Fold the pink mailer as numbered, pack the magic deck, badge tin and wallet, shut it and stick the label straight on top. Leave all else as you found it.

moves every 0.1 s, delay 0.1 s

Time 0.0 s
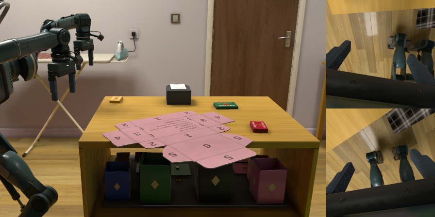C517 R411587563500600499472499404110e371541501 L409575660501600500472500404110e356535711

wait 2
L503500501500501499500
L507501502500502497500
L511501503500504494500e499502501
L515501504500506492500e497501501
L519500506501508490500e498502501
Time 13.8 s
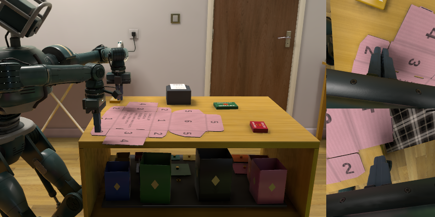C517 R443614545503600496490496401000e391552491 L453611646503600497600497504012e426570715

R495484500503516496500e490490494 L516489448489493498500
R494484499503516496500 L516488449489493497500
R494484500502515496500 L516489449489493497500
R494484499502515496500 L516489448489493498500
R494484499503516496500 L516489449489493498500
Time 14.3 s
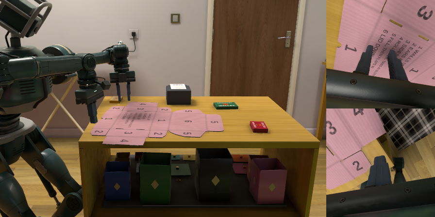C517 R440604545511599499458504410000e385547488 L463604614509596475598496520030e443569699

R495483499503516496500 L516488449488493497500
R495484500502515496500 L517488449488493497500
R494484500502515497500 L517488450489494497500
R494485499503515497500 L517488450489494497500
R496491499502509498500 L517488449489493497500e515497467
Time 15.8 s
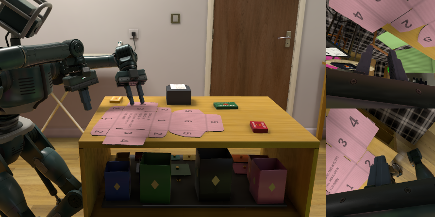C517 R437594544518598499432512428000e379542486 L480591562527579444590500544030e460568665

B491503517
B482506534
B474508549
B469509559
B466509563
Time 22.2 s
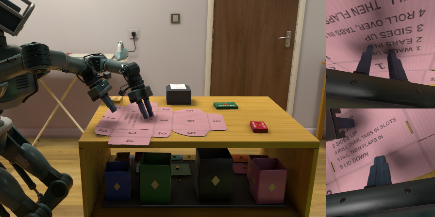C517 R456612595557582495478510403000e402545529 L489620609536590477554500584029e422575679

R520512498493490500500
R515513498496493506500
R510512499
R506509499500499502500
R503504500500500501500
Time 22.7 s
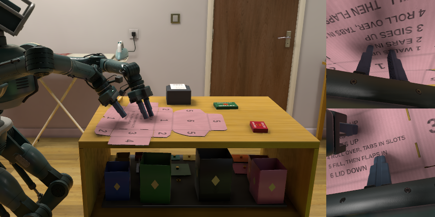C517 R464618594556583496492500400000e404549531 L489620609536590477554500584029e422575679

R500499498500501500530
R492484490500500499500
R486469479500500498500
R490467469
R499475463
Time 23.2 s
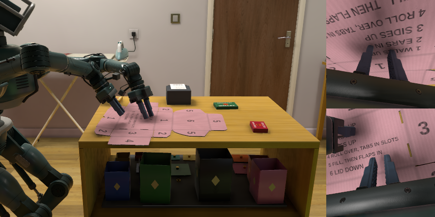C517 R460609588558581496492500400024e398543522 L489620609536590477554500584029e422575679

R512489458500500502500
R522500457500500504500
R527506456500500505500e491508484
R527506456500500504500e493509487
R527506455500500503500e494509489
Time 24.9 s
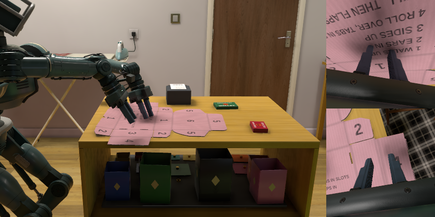C517 R476607551550586496492500400030e389549508 L489620609536590477554500584029e422575679

R486504514500500502470 L498517500
R470507528500499503500 L498519500
R465507533500499503500
R466508532
R466508533501499503500
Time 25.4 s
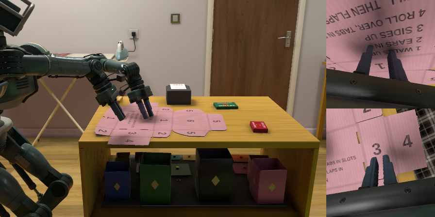C517 R459610566547588496493500400000e389546509 L489620609536590477554500584029e422575679

R465507533501499503500
R465507533500499503500e507491513
R466507533500499503500e509491516
R465508532500499504500e510492517
R466509532500499504500
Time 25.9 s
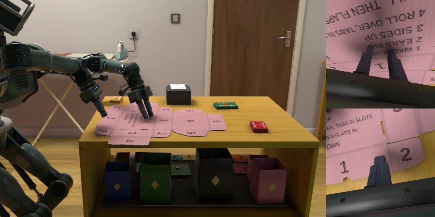C517 R441612583543590497494500400000e393542516 L489620609536590477554500584029e422575679

R473514533501500503500
R482521532501500503500
R493525526500499503500
R503523517500499502500
R509515508
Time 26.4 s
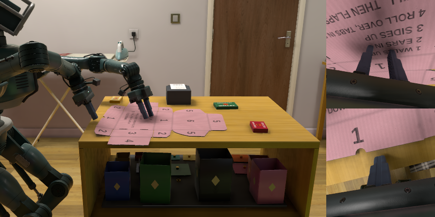C517 R433622598540592498495500400000e402546529 L489620609536590477554500584029e422575679

R512505502
R513502499500500497500
R510500499500500492500
R510498499500500489500
R511495499500500487500
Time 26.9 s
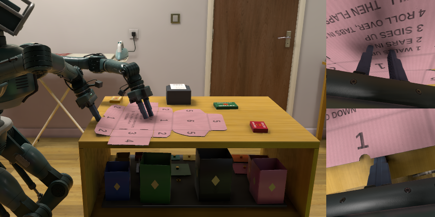C517 R437622598550587498495500400000e403546530 L489620609537590477554500584029e422575679

R513492499499500485500
R514490499499501486500e499492505
R516487498500501491500
R518485497500500497500
R521485496500500501500
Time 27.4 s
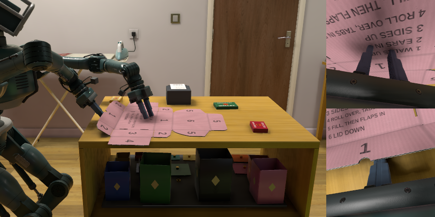C517 R442617598562578497495500400000e402543531 L489620609537590477554500584029e422575679

R522486495500500503500
R525488494500500503500
R528490493501500502500
R529495493
R528500493
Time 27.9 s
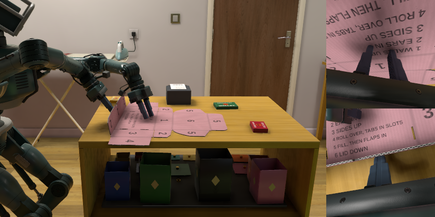C517 R454612595558581498495501400000e401542529 L489620609537590477553500585029e422575679

R527506495499500498500
R526510497499500497500
R522513498500500501500
R518514498501500505500
R513512499501500504500
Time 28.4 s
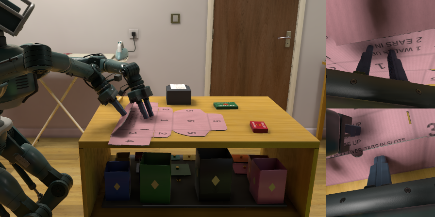C517 R465616594556583498495500400000e403547531 L489620609537590477553500585029e422575679

R510510499
R508508499
R506505497500500500530
R498490488
R492474477499501498500e483481478
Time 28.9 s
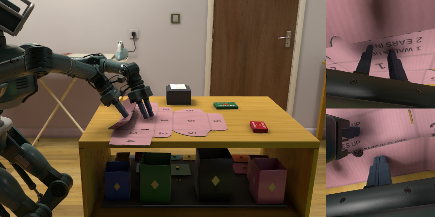C517 R465615593556583498496501400010e402546529 L489620608537590476553500585029e422575679

R493469466e478481471
R501474461500500500500e477489469
R513488458500500502500e482500472 L498519502
R523500456500500504500e489507479
R528505456500500504500
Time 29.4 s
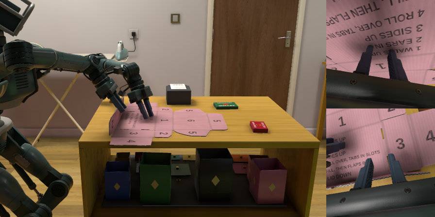C517 R469605569555584498495500400030e393543515 L489620608537590477553500585029e422575679

R529506457500500504500
R528506457500500504500
R527505460500500503500
R517504475500500502500
hold
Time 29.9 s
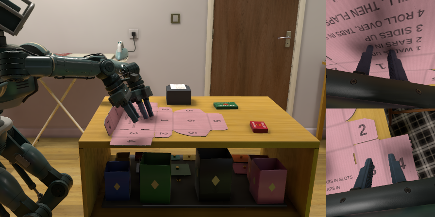C517 R480607551550587498496500400030e392549510 L489620608536590477553500585029e422575679

hold
hold
R518509495500500501500
R534517489499500502500
R539521487499499502500
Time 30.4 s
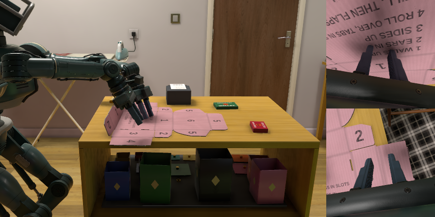C517 R489611548548588497496499400030e396552514 L489620608536590477554500584030e422575679

R538520487499499501500
R533522489499499501500
R526524493499500501500
R515523497
R506519502
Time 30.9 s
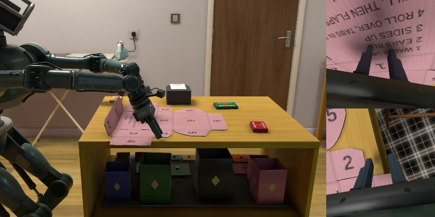C517 R502622544547588496496498400030e404562525 L489620608536590477554500584030e422575679

R502512508
R502505513
R502502513500499501500
R502500508501499501500
R502495504506499500500
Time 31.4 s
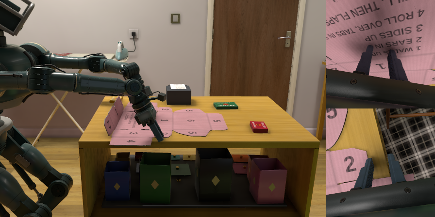C517 R502623547547588496496497400029e405563527 L489620608536590477553500585030e422575679

R502491505512500500500
R502490508516500500500
R502490510516499499500
R502488514510499499500
R502486518
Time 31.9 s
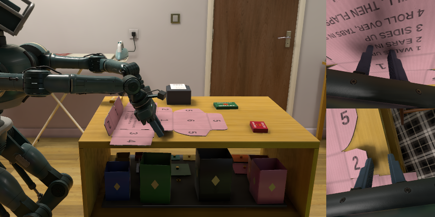C517 R502617549548586515496519402028e403564523 L489620609536590477553500585029e422575679

R502488525499497499500
R502493529495495497500
R502499535492497498500e506487518
R503497533490501500500
R502501534490502501500
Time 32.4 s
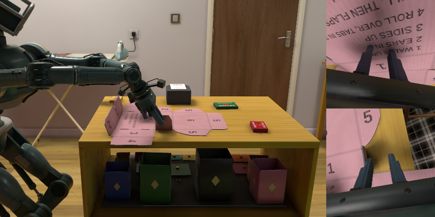C517 R502611564550586507500508400030e406558531 L489620609536590477553500585029e422575679

R502508533491502501500
R502515531495502501500
R502517528
R502512524
R502506522
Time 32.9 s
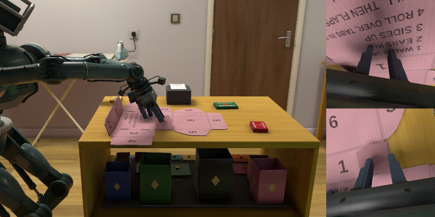C517 R503616581550587498497500400030e410559545 L489620609536590477553500585029e422575679

R502503518
R502503513
R502503506
R503502500
R509497485500500496500
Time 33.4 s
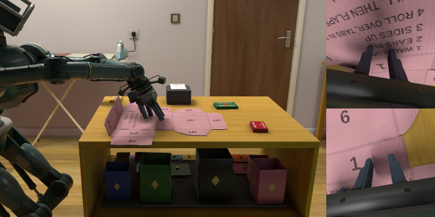C517 R503616586550587499497500400030e411559550 L489620609536590477554500584029e422575679

R515493470500500493490
R516497463500500495500
R514504467
R509506480
hold
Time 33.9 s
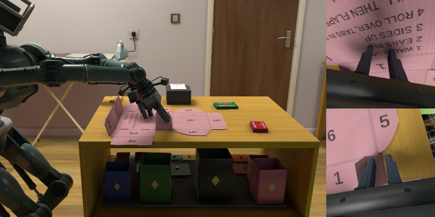C517 R509615570556583499497500400020e410561542 L489620609536590477554500584029e422575679

R502503500
hold
hold
hold
R502503500
hold
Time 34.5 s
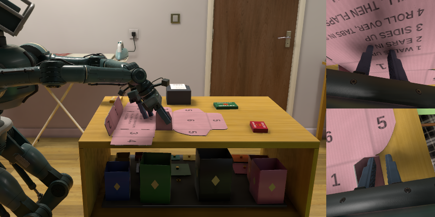C517 R509615570556583498497500400020e410561542 L489620609536590477554500584029e422575679

hold
R502503500
R500497499500500500524
R497485497500499500500
R494475497
R493473500
R495481502
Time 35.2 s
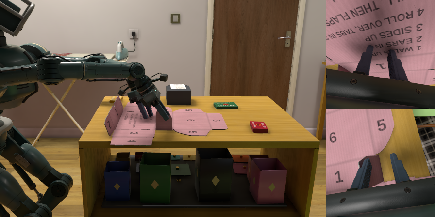C517 R506605570556583499498500400044e408555538 L489620609536590477554500584029e422575679

R499493500
R504508499
R508524499
R510532501500499501476
R511530503
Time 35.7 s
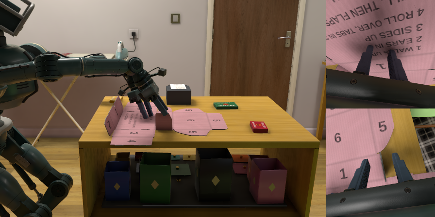C517 R508610570556583499498500400044e409558540 L489620609536590477554500584029e422575679

R508521504500500500500
R504510502
hold
hold
hold
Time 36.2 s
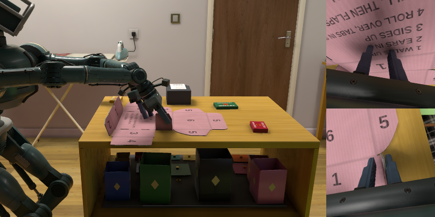C517 R509615571556583499499500400020e410561543 L489620609536590477554500584029e422575679

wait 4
R502502499
hold
hold
hold
R502503499500500500480 L499504500
L498492499502502502500
L496488495500508501500
L492490490499514500500
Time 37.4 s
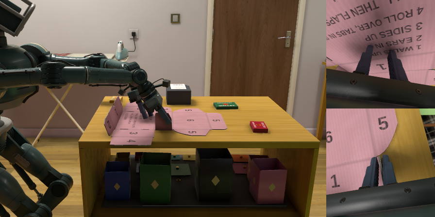C517 R510616571556583499498500400003e410562542 L487618608533591476558500581030e422574679

L491496489499517499500
L491499488499517499500
L491498489500517500500
L490498489500518500500
L490499489499518500500
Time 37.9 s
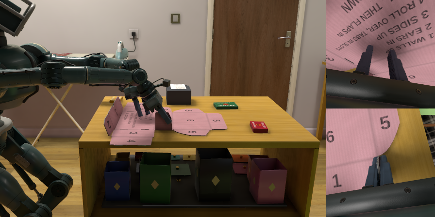C517 R510616571556583499498500400002e410561543 L482616602525591466581500558030e422574678

L490499489499517500500
L490498489499517499500
R500500500 L490499490499516499500
L494508494499510500500
L498517498
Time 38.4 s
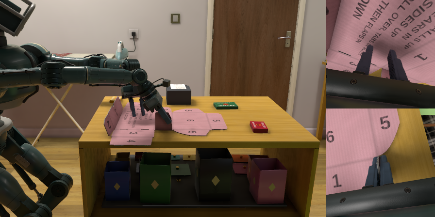C517 R510616571556583499499500400002e410561543 L478616596515590458594500533030e422576676

L500521500
R499499500500500501500 L500519500
R493495501500500503500 L500516501
R487491502501500507500
R482489503501499509500 L501516502502499501500
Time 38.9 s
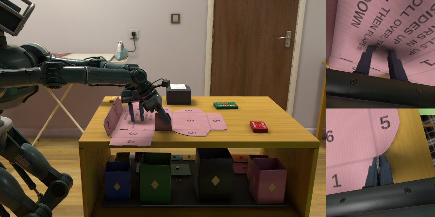C517 R508615570554584498497499400003e410560542 L477620596515589457595500532030e422579677

R480490504501498510500
R478493504501498510500
R478495504501498510500
R477498505501498510500e497489495
R477501505501498511500
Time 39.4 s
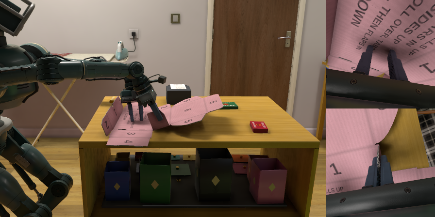C517 R499612570544590498496500400003e408555538 L477620596514589457595501532030e422579677

R477505505501497511500
R477508506501497510500
R477512506500497509500
R478515506500497508500
R480519505500497507500
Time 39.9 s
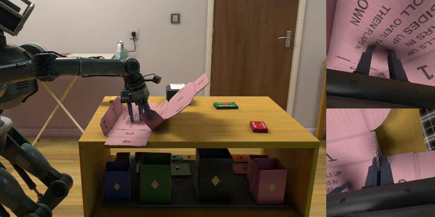C517 R490612570535594499496500400003e406553533 L476620596514589457595500532030e422579677

R482522505
R483525504
R485528504
R491530504500498504500
R497531503499498502500
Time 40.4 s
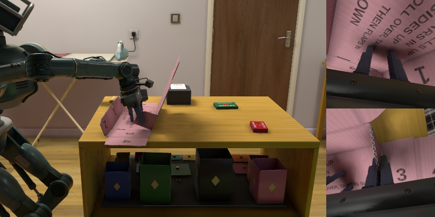C517 R482617571533594499497500400003e404553529 L477620596514589457595500532030e422579677

R500532502499499501500
R502531501499500501500
R502525500
hold
hold
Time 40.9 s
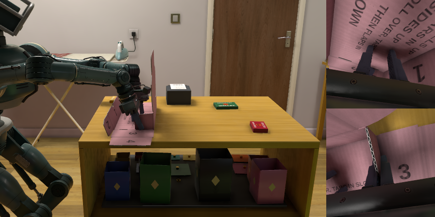C517 R482623572537593498498499400003e405555529 L478620596516589457594499533029e422579677

R501520498 L500502500
R501521498 L501491504502501501521
L504487522500504496500
L506492542500507492500
R499521498499500503500 L506499552499509491500
L506500552499510490500
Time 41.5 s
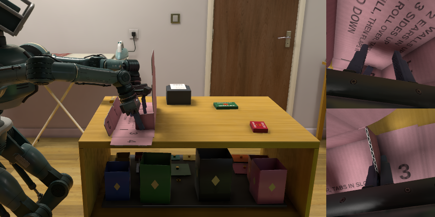C517 R483623572537593498498499400003e405555529 L478616612520588456597490524050e419578692

L506500552499509490500
L507499551499509491500
L507500551500510491500
L506500551500510491500
L506499552499509491500
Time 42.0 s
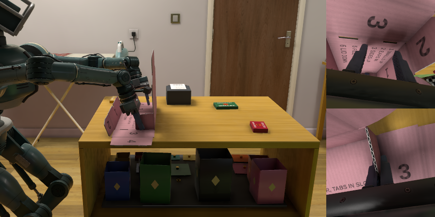C517 R483623572537593499498499400003e405555529 L481614641529582451595471507050e409581715

L508500549499508491500
L517501538500506494500
L528502523
L532503505
L529502490
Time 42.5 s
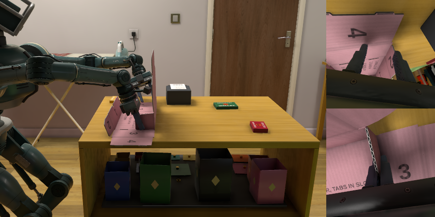C517 R483623572537593498498499400002e405555529 L489614658532579447592462499050e406582718

L515502476
L499502470
L482501478
L470501489
L468502491
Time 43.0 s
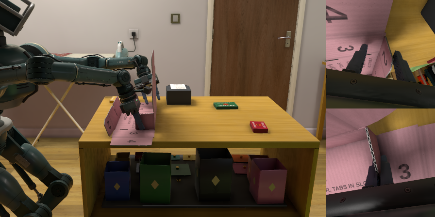C517 R483623572537593498498499400002e405555529 L486613647532579448592462499050e407582717

L471502485e490497514
L476501477500500502500
L481501471500501503500
L490501467500501504500
L499501467500501504500
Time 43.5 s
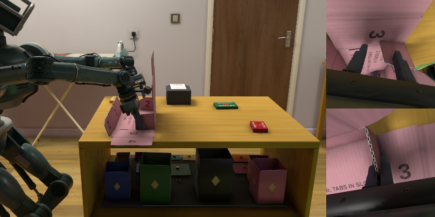C517 R483623572537593499498499400003e405555529 L474613635530580448594465499050e407581717

L508501469500501503500
L514502472500501503500
L519502477500501503500
L521502483500501502500
L516502491
